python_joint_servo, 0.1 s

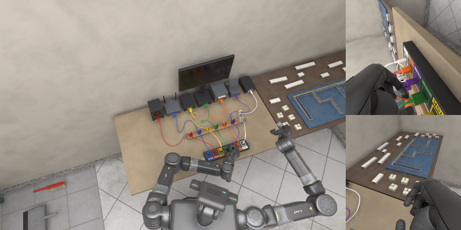R joints 86 81 -74 109 51 -69 110, 539 -455 215, 53 28 -80, 44 -90 -3, 14, tips 18 26 107, 18 68 108, 6 43 74, -10 40 66, -22 39 59. L joints 69 -9 -92 92 0 -81 14, 466 -195 73, 80 29 -53, -34 94 0, 13, tips 15 -27 124, 15 -66 125, 6 -43 74, -10 -41 66, -22 -39 59. Torso joints 249. Base. Camera -60 86 1461, 48 5 -88, 4 -100 -4
right.servo_j([1.510, 1.405, -1.285, 1.903, 0.892, -1.209, 1.927])
right.gripper.move(0.014)
right.move_thumb(0.018, 0.026, 0.107)
right.move_index(0.018, 0.068, 0.108)
right.move_middle(0.006, 0.043, 0.074)
right.move_ring(-0.010, 0.040, 0.066)
right.move_little(-0.022, 0.039, 0.059)
left.servo_j([1.198, -0.155, -1.611, 1.606, 0.005, -1.422, 0.238])
left.gripper.move(0.013)
left.move_thumb(0.015, -0.027, 0.124)
left.move_index(0.015, -0.066, 0.125)
left.move_middle(0.006, -0.043, 0.074)
left.move_ring(-0.010, -0.041, 0.066)
left.move_little(-0.022, -0.039, 0.059)
torso.move(0.249)
base.move(0.000, 0.000, 0.000)

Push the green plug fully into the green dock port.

right.servo_j([1.509, 1.406, -1.286, 1.903, 0.892, -1.207, 1.926])
right.gripper.move(0.015)
right.move_thumb(0.017, 0.025, 0.107)
right.move_index(0.018, 0.067, 0.108)
right.move_middle(0.006, 0.044, 0.074)
right.move_little(-0.021, 0.039, 0.059)
left.servo_j([1.170, -0.141, -1.590, 1.595, -0.017, -1.392, 0.213])
left.move_middle(0.006, -0.044, 0.074)
left.move_ring(-0.010, -0.041, 0.065)
left.move_little(-0.021, -0.040, 0.058)
